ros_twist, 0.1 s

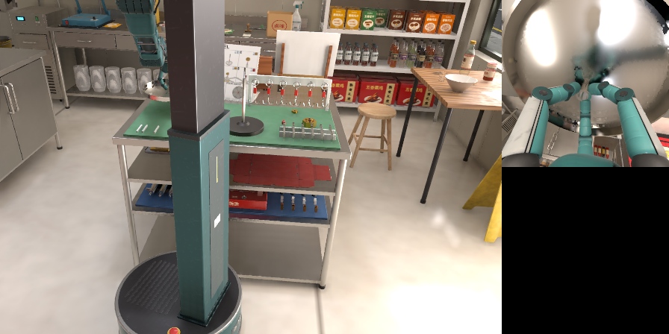R 322 -564 927, 14 -14 -98, 25 96 -11, 19, tips 0 -18 152, 12 7 151, -18 10 152. Base. Camera -663 1072 1558, 28 -82 -49, -94 -34 4

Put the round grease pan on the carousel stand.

twist: {linear: {x: -0.011, y: -0.012, z: 0.035}, angular: {x: 0.01, y: 0.01, z: -0.04}}
gripper: {position: 0.004}
thumb: {thumb_x: 0.000, thumb_y: 0.000, thumb_z: 0.000}
index: {index_x: 0.000, index_y: 0.000, index_z: 0.000}
middle: {middle_x: 0.000, middle_y: 0.000, middle_z: 0.000}
cmd_vel: {linear: {x: 0.000, y: 0.000}, angular: {z: 0.00}}
